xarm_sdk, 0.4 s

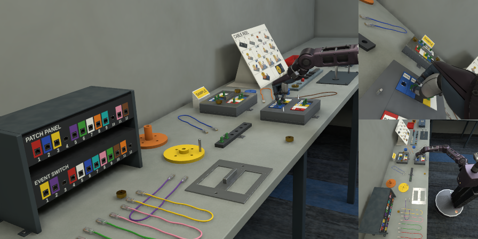R 546 -518 60, 5 -1 -100, 95 -32 6, 0, tips 13 33 104, 14 43 105, 6 37 55, -8 35 49, -18 34 44. Base. Camera 256 1039 529, 40 -86 -32, -91 -40 -8
arm.set_servo_cartesian([545.8, -517.6, 60.2, 176.8, -0.2, 71.5])
arm.set_gripper_position(0)
arm.move_thumb(12.9, 32.8, 104.0)
arm.move_index(14.0, 43.2, 105.5)
arm.move_middle(5.6, 37.4, 54.7)
arm.move_ring(-8.1, 35.5, 48.7)
arm.move_little(-17.7, 34.2, 44.4)
base.move(0.0, 0.0, 0.0)

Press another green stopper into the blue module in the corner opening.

arm.set_servo_cartesian([544.2, -517.1, 43.7, 176.9, -0.2, 71.5])
arm.set_gripper_position(5)
arm.move_thumb(18.4, 62.2, 89.4)
arm.move_index(20.0, 17.2, 89.4)
arm.move_middle(5.6, 37.4, 53.1)
arm.move_ring(-8.2, 36.4, 46.7)
arm.move_little(-18.0, 35.2, 43.5)
base.move(0.0, -0.1, 0.0)
